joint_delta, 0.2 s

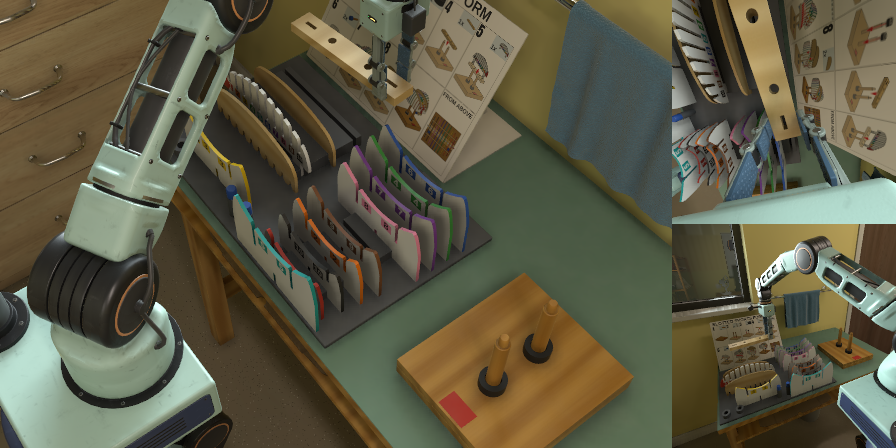R joints -28 53 -16 62 14 67 97, 634 214 198, 1 0 -100, 100 9 1, 43. Torso joints 379. Base. Camera -65 -584 1195, 36 49 -80, 80 -60 -1

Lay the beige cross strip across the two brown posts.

R538454512537481510391491
